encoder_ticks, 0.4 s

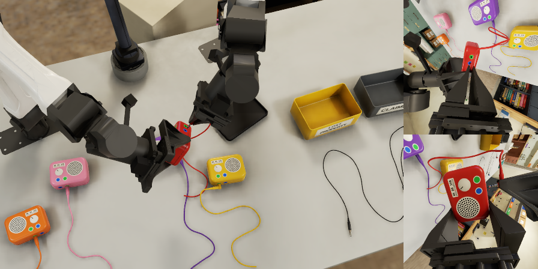R joints 25 -5 115 18 61 45, 370 -37 183, 42 72 -55, -9 64 76, 65. L joints 33 12 76 63 61 2, 340 19 219, 10 -64 -76, 65 62 -44, 7. Camera 746 -201 1041, -40 23 -89, 49 87 1
2330,1995,3359,2257,2747,2564,65,2422,2184,2907,2764,2740,2070,7

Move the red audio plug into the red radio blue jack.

2330,1995,3359,2257,2747,2564,55,2426,2185,2914,2759,2740,2070,0
